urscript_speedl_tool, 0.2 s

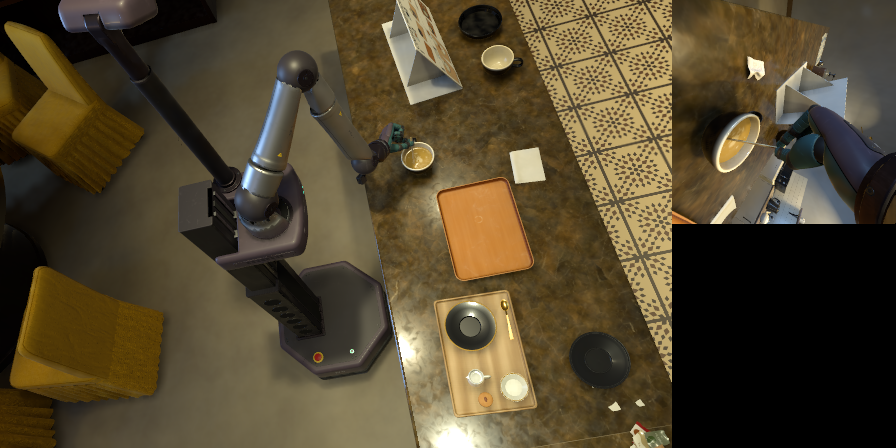R -68 1396 928, 81 56 20, -33 14 93, 0, tips 15 39 125, 17 51 126, 6 45 65, -10 42 57, -22 41 52. Base. Camera 1532, -19 89 42, 98 21 0

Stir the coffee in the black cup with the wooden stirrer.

speedl(in_tool([-0.069, 0.134, 0.072, 0.00, 0.00, 0.00]), a=5)
rq_move(254)
set_thumb([0.000, 0.000, 0.000])
set_index([0.000, 0.000, 0.000])
set_middle([0.000, 0.000, 0.000])
set_ring([0.000, 0.000, 0.000])
set_little([0.000, 0.000, 0.000])
set_base([0.000, 0.000, 0.00])
